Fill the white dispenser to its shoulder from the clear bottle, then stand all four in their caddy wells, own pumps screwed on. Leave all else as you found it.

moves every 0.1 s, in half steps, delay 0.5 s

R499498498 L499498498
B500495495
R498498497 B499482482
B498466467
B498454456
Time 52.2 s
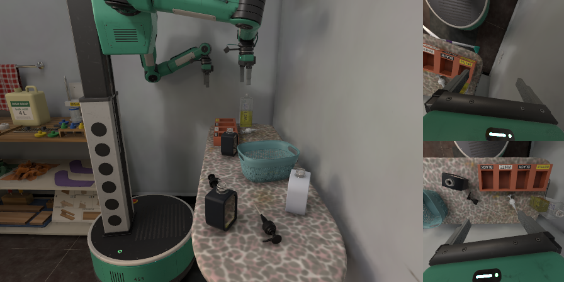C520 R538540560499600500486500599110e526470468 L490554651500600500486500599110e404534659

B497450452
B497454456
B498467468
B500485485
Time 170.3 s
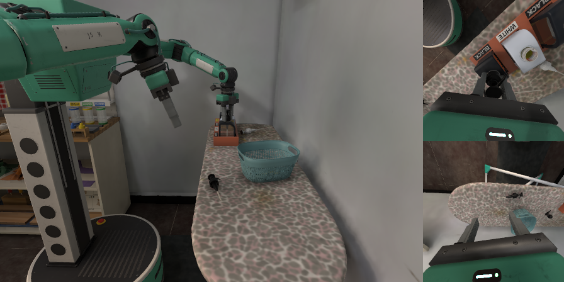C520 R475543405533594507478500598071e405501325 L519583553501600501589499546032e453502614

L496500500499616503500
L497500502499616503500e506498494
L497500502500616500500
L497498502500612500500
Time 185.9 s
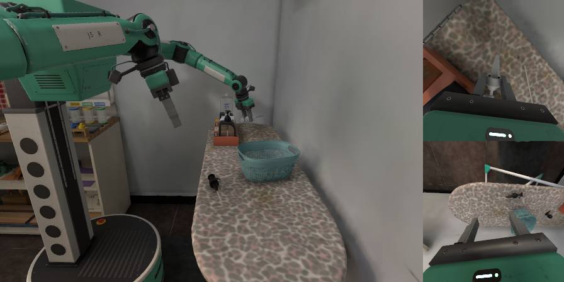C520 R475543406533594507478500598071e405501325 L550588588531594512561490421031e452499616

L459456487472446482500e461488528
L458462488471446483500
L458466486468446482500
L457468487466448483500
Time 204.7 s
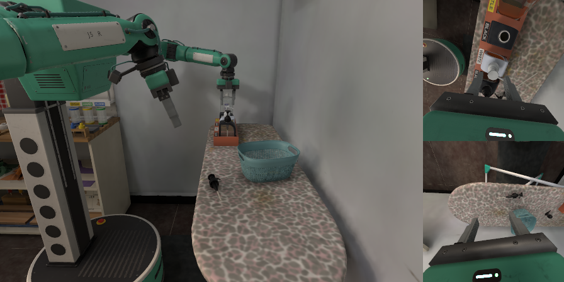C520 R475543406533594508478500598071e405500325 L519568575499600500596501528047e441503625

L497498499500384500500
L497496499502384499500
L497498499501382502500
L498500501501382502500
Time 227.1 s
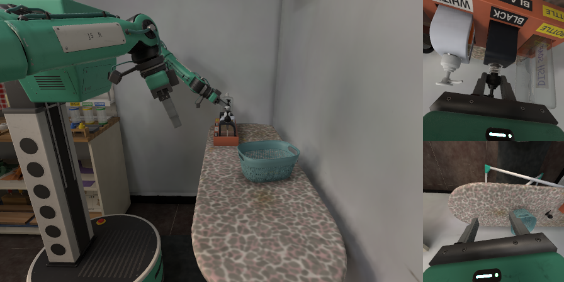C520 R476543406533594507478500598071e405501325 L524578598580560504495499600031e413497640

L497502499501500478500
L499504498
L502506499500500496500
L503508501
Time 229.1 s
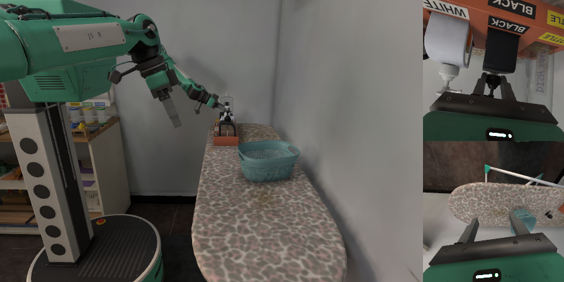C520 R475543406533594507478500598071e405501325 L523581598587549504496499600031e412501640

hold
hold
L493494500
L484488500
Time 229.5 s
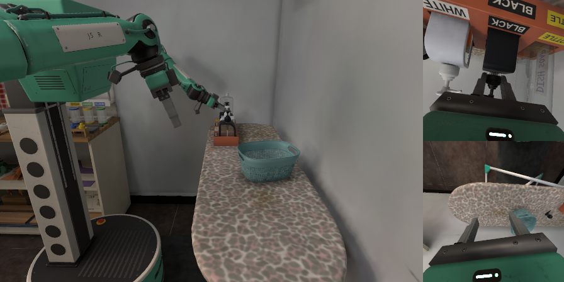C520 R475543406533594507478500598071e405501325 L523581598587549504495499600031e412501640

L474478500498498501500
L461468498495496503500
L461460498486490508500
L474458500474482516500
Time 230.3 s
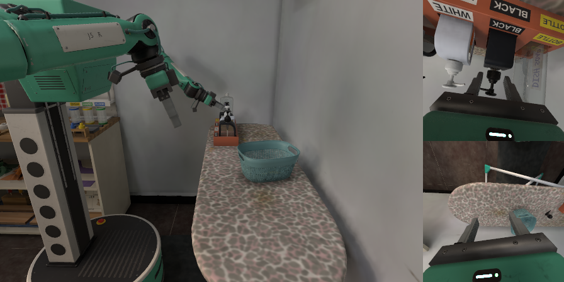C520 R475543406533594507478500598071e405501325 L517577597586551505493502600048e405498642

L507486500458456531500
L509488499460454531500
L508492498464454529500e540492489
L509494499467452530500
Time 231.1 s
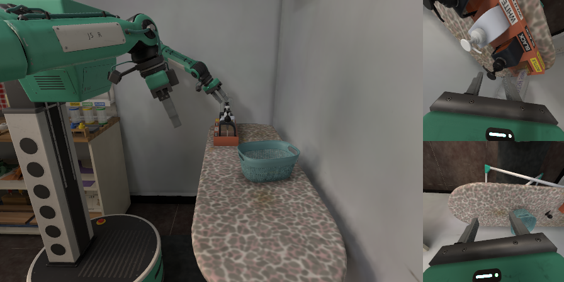C520 R475543406533594507478500598071e405501325 L517567598559581503439541568048e410494641

L507498500483446529500e552498478
L504500500485444530500
L503500501488444531500
L502500499492446529500
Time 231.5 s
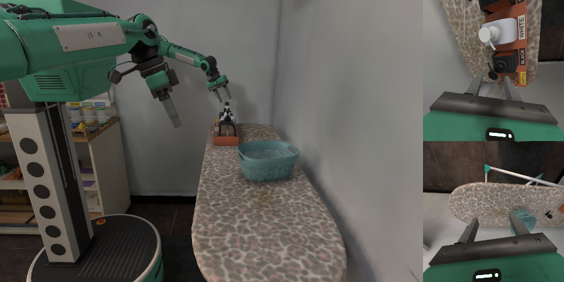C520 R475543406533594507478500598071e405501325 L519567598539592502412537530048e419493638

L500500500496454524500
L498500501497466518500e531498481
L498500501497478511500
L497498499500490504500
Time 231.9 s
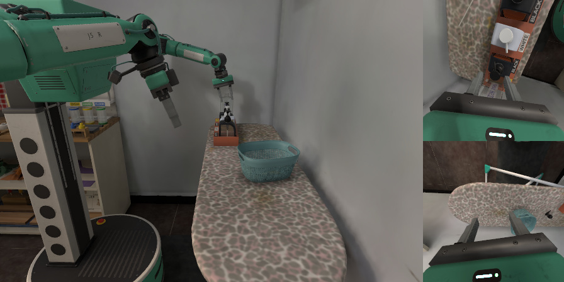C520 R475543406533594507478500598071e405501325 L521567598517599501402517488048e429493634

hold
hold
hold
hold
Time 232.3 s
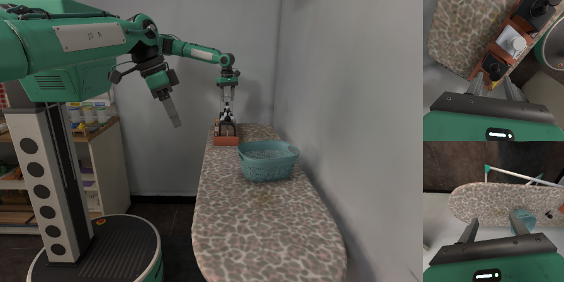C520 R476543406533594507478500598071e405501325 L521567598501600499409501459048e435493630

L497522499
L495544499
L495558499
L497556499
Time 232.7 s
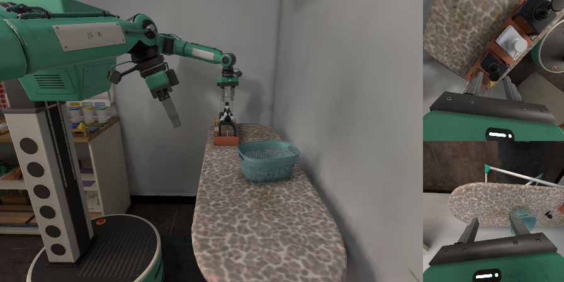C520 R475543406533594507478500598071e405501325 L521567598500600500410500456048e435493630

L496542498
L497524499e510502494
L497510499e507500496
Le505502497
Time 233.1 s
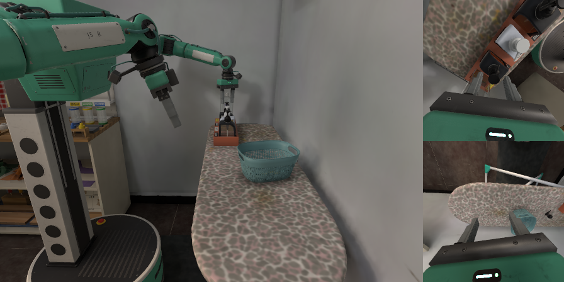C520 R475543406533594507478500598071e405501325 L521573597500600500410500457048e436496629

hold
hold
L498498501500500500474
hold
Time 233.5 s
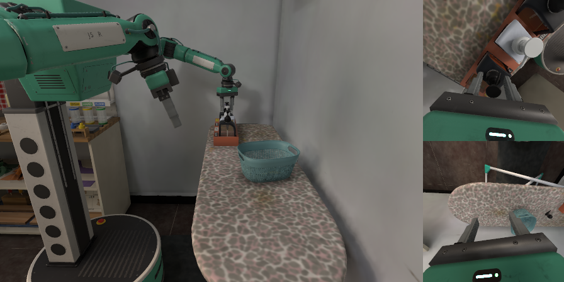C520 R475543406533594507478500598071e405501325 L520581597500600500410500457048e437498628

hold
hold
hold
hold
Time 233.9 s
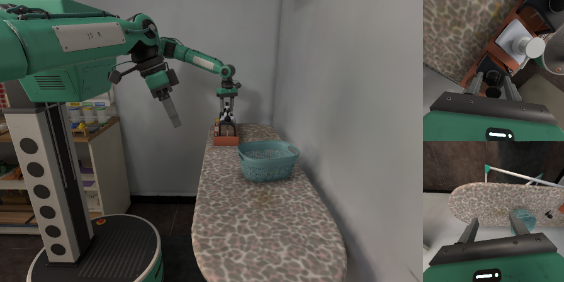C520 R475543406533594507478500598071e405501325 L520582597500600500410500457048e437498628

L497498499500524500500
L496496498500550500500
L496496498500578500500
L497498499500600500500e507496496
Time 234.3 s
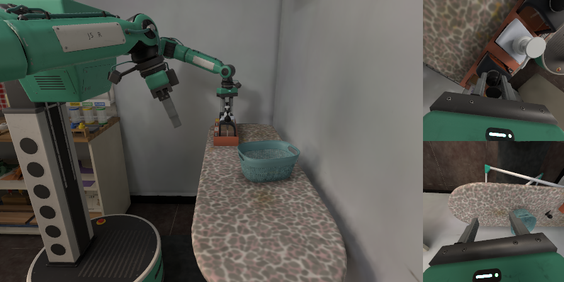C520 R475543406533594507478500598071e405501325 L520582597500600500410500457031e437498628

L497498499497612499500
L497496499499614498500
L499496498499612498500
L499498498500612500500e509496495
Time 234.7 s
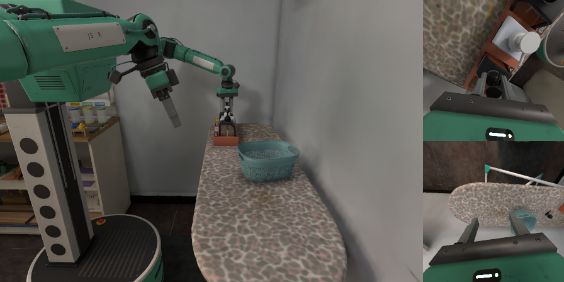C520 R475543406533594507478500598071e405501325 L520582597500600500402500479031e437498628

L499498498500614500500
L499496498497614499500
L497498499497612499500
L497498499499612498500e503500498
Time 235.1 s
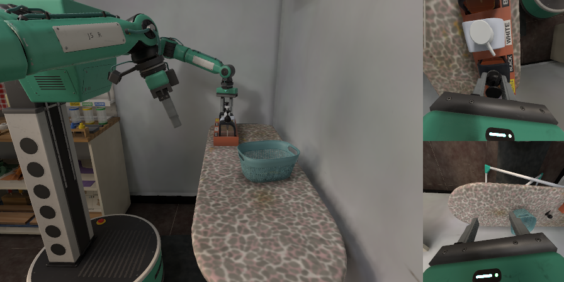C520 R475543406533594507478500598071e405501325 L520582597500600500417500556031e437498629

L499498498499614498500
L499498498500614500500
L499498498498614501500e507502496
L496498498497612499500
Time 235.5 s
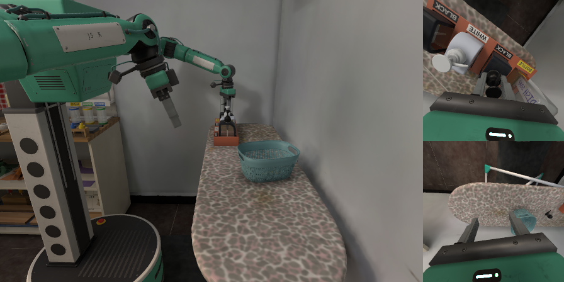C520 R475543406533594507478500598071e405501325 L520582597500600500484500599031e437498628

L496498498497612499500e503498498
L496498498497614499500
L499498498498614501500
L499498498498614501500e507502496
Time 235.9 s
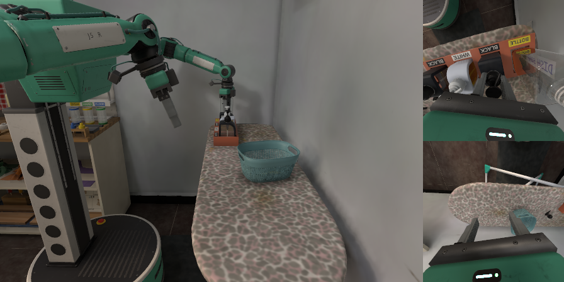C520 R475543406533594507478500598071e405502325 L520582597500600501562499579031e437498628

L497498499497614499500
L497498499499612498500
L497498499499614498500e505498497
L497496499500614500500
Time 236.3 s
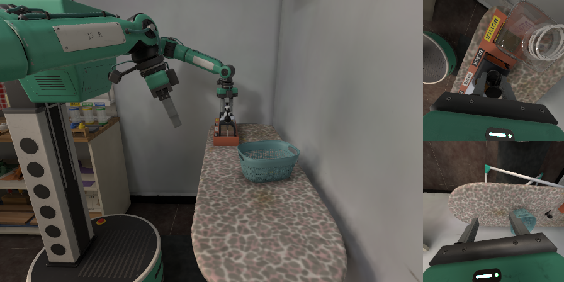C520 R475543406533594507478500598071e405501325 L520582597500600501600500509031e437498628

L497496499500614500500
L497498499500610500500
L497498499498590501500e507498496
L497498499498566501500
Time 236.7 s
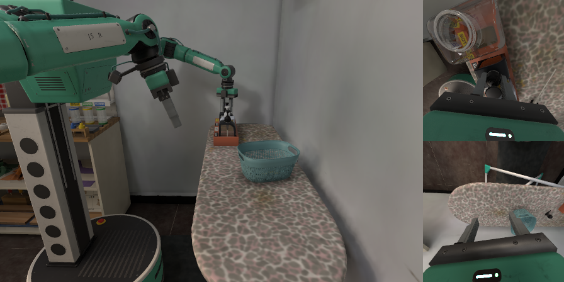C520 R475543406533594507478500598071e405502325 L520582597500600500574500433031e437498628

L497496499500536500500
L497496499500512500516
hold
hold
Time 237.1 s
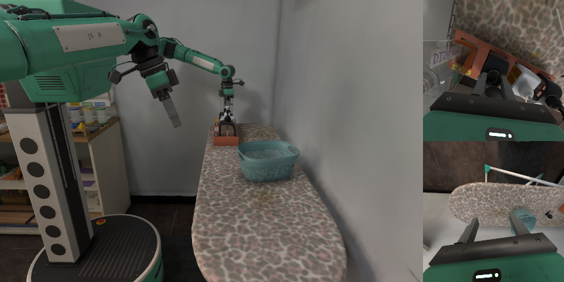C520 R475543406533594507478500598071e405501325 L520582597500600500504500400031e437498628

L497498499500500500500
L497496499
L498476501
L500454500
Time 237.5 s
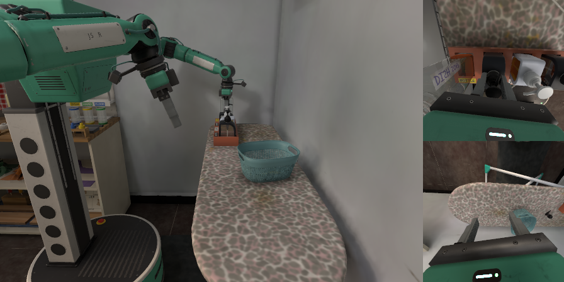C520 R475543406533594507478500598071e405501325 L520582597500600500482500402042e437497628

L499438498500494500500
L499438498500484500500
L498452501500460500500
L498472501500432500500e500490500
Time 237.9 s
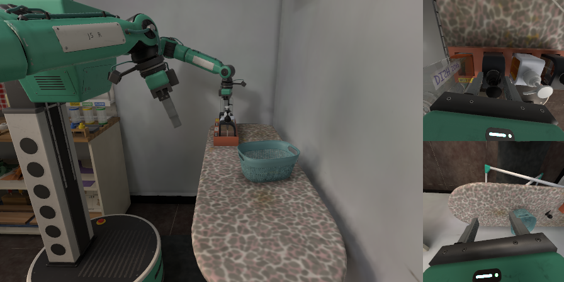C520 R475543406533594507478500598071e405502325 L520582597500600500482500402047e437497629

L497488499501408502500e503490498
L499496498501392502500e509494495
L499498498501384502500
L497496499500384500500
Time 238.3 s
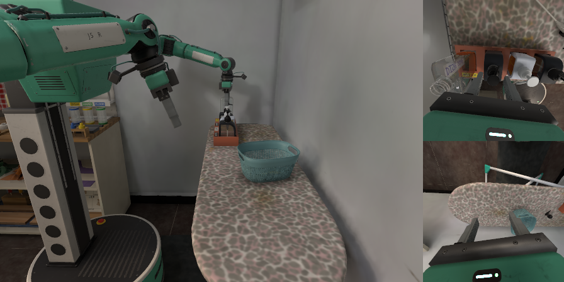C520 R475543406533594507478500598071e405502325 L520570597500600500490500400047e435494630

L496498500500384500500
L497498499500382500500e503498498
L499498498501382502500
L499498498501384502500
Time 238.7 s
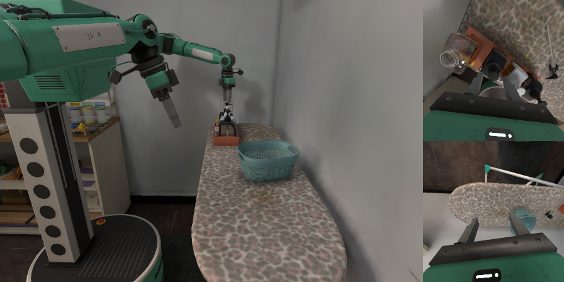C520 R475543406533594507478500598071e405501325 L520568597500600500556500417047e435492630

L497500499501384502500e505500497
L498498501500382500500
L498496501500382500500
L497498499501384502500e505496497
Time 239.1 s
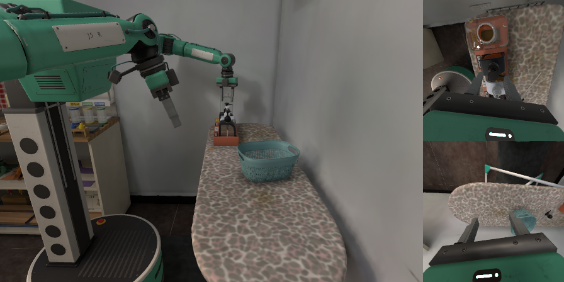C520 R475543406533594507478500598071e405501325 L520568597500600500599500487047e435492630

L497498499501384502500
L499498498500382500500
L497498499500382500500
L497498499501382502500e507500496
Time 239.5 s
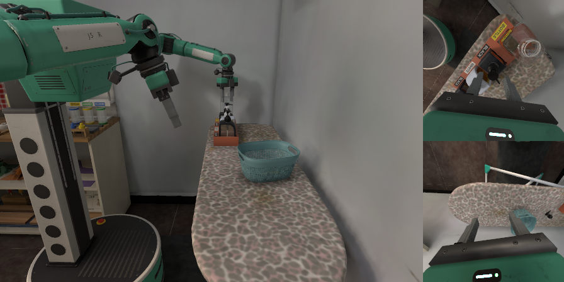C520 R475543406533594507478500598071e405501325 L520568597500600500575500566047e435493630

L498498501501384502500
L500498500500384500500
L497498499500384500500e502498499
L497498499500384500500
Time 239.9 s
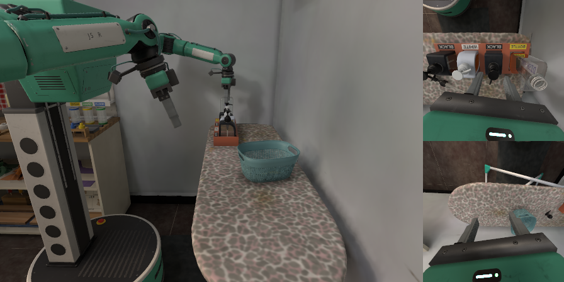C520 R475543406533594507478500598071e405501325 L520568597500600500500500600047e435493630

L499498498500384500500
L497498499501382502500e503498498
L497498499501382502500
L499496498500386500500
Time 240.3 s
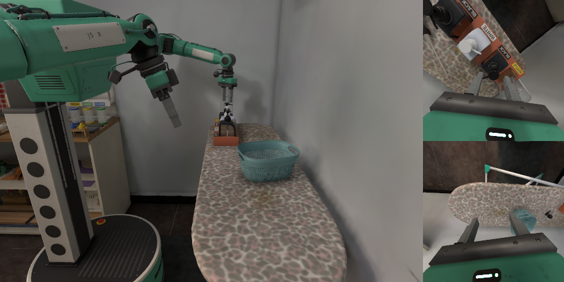C520 R475543406533594507478500598071e405501325 L520568597500600500425500566047e435493630

L498498501500402500500
L498502501500424500500
L497520499500458500500e509504495
L497542499500484500500e515508491
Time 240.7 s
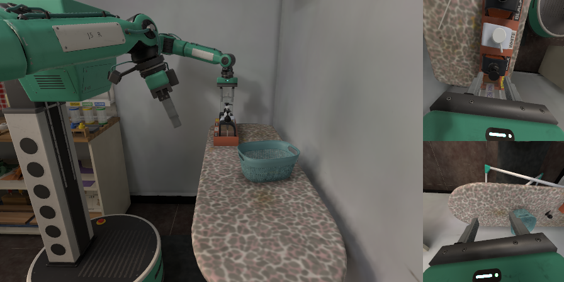C520 R475543406533594507478500598071e405501325 L520568597500600500400500498047e435492630

L497554499
L497556499
L497542499
L497526499
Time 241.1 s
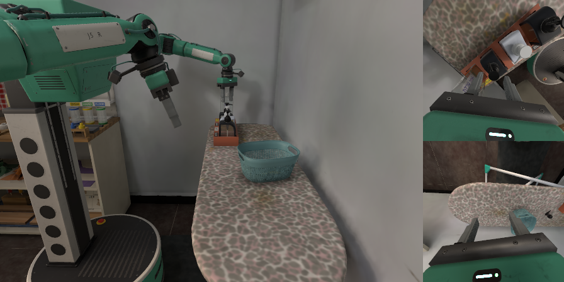C520 R475543406533594507478500598071e405501325 L520568597500600499428500431047e435493630

L498510501
hold
hold
hold
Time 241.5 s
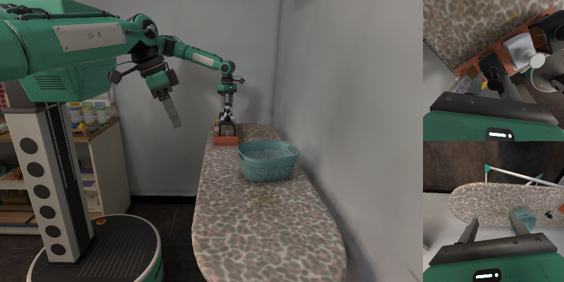C520 R475543406533594507478500598071e405501325 L520580597500600499430499428047e437497629

L499498498500500500475
hold
hold
hold
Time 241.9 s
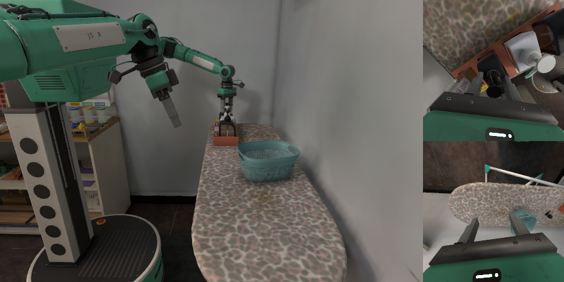C520 R475543406533594507478500598071e405501325 L520582597500600499430500428047e437497628

hold
hold
L498498501502524499500
L498498501502550499500
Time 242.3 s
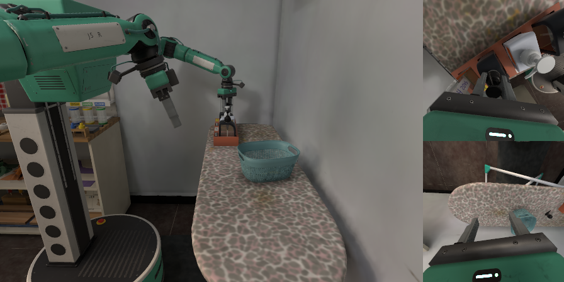C520 R475543406533594507478500598071e405501325 L520582597500600499430500428032e437497628

L497498499500580500500
L497500499500600500500e507498496
L497500499499610498500
L497500499499614498500
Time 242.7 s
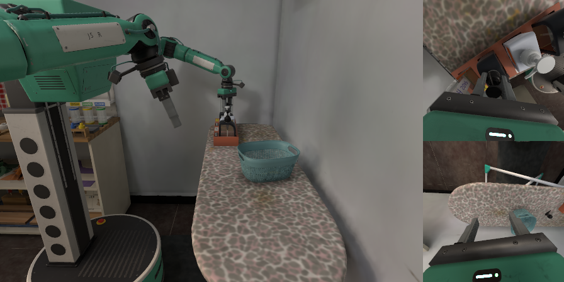C520 R475543406533594507478500598071e405501325 L520582597500600500429500429032e437497628

L499500498499614498500e507500496
L499500498500614500500
L499498498499614498500
L499498498497614499500
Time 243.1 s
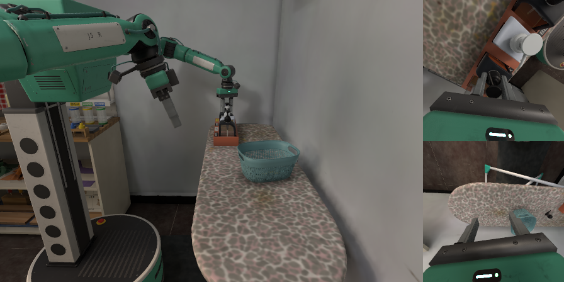C520 R475543406533594507478500598071e405501325 L520582597500600500401500483032e437497628

L499498498497614499500e505498497
L499500498497614499500
L499500498497614499500
L497500499497614499500
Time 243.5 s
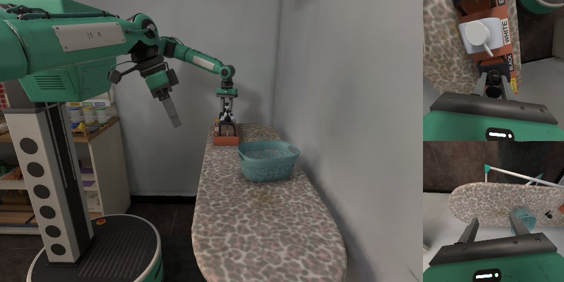C520 R475543406533594507478500598071e405501325 L520582597500600501421499561032e437497628

L497500499497614499500e503498498
L496500498497614499500
L496500498498614501500
L496500498498612501500
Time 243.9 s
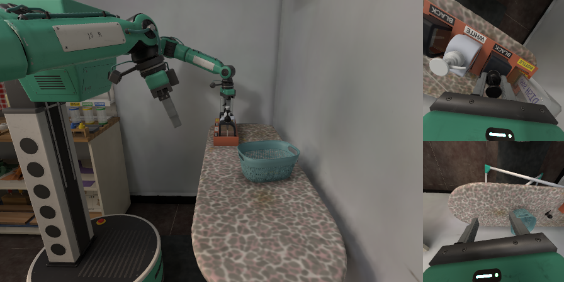C520 R475543406533594507478500598071e405501325 L520583597500600501491499600032e438497628

L497500499498604501500e507498496
L497500499498592501500
L497500499498578501500
L496500498498568501500
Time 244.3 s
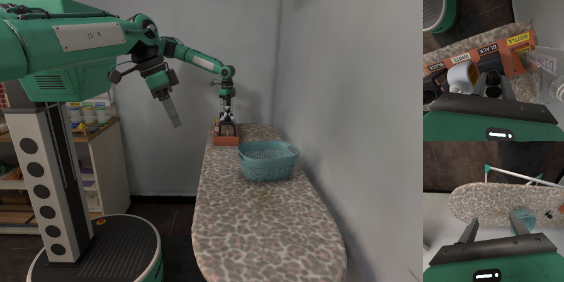C520 R475543406533594507478500598071e405501325 L520583597500600501567499574032e437497628

L496498498498560501500
L496498498498552501500
L496498498498548501500
L496498498498544501500e507496496
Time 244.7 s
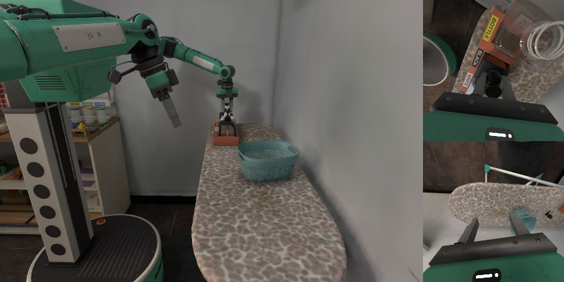C520 R475543406533594507478500598071e405501325 L520583598501600501599499512032e437497628

L497498499500530500500
hold
hold
L497498499500520500500
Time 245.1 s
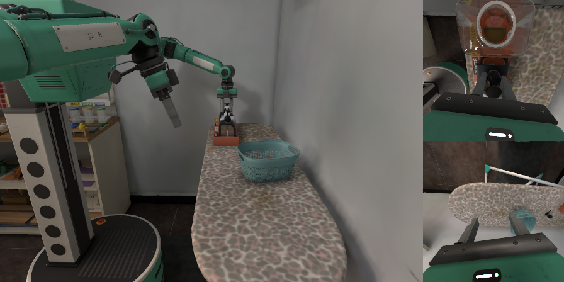C520 R475543406533594507478500598071e405501325 L520583597500600500596500473032e437498628

L497500499500536500500
L498500501500542500500
L498498501502540499500
L500498500501528497500
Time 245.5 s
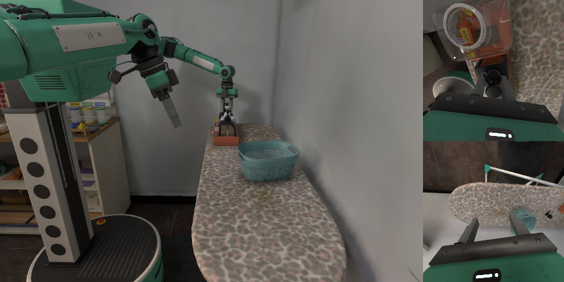C520 R475543406533594507478500598071e405501325 L520583597500600500591500458031e437497628

hold
L500498500500506500500
hold
hold
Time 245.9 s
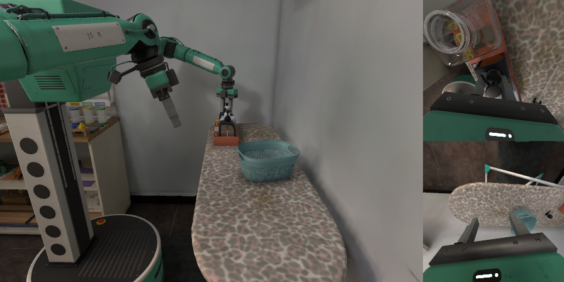C520 R475543405533594507478500598071e405501325 L520583597500600500582500443032e437497628

L497498499500504500516
hold
hold
hold
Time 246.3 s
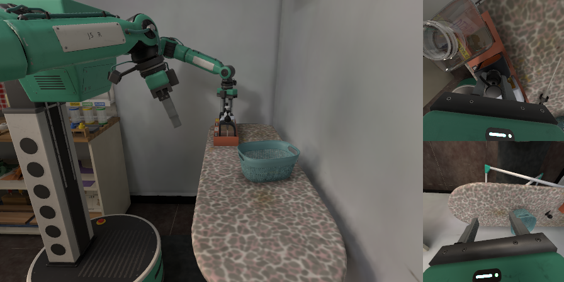C520 R475543406533594507478500598071e405501325 L520583597500600500576500434032e437497628

L498496501
L500482500
L499462498
L500432496502500499500
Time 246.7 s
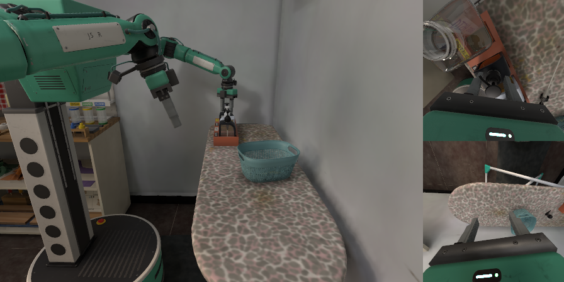C520 R475543406533594507478500598071e405501325 L520583597500600500575500434048e437497628

L504412488505500497514e499464503
L514410466513498490500
L526426442520494487500
L538452416526494484500
